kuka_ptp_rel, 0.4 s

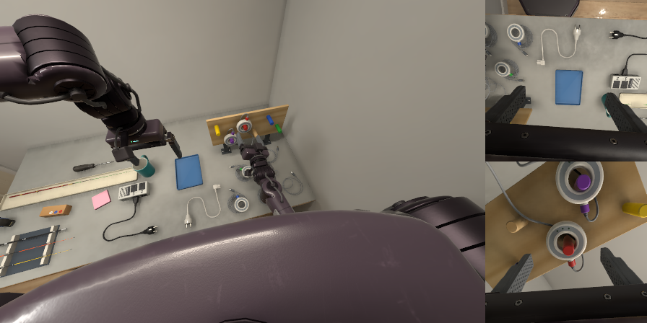R joints -15 -3 -11 96 8 4 21, 569 -136 1057, 99 5 -9, 0 91 42, 93. L joints 130 43 -120 122 -74 23 164, 408 176 1243, 0 0 -100, 0 100 0, 110. Torso joints 945. Camera 121 -13 1639, 49 -10 -87, -21 -98 0

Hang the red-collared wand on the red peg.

R: PTP_REL {A1 -9.00, A2 1.21, A3 -1.01, A4 7.57, A5 0.50, A6 1.50, A7 -0.59}
L: PTP_REL {A1 -0.16, A2 -0.19, A3 -0.10, A4 -0.42, A5 0.06, A6 0.03, A7 -0.25}
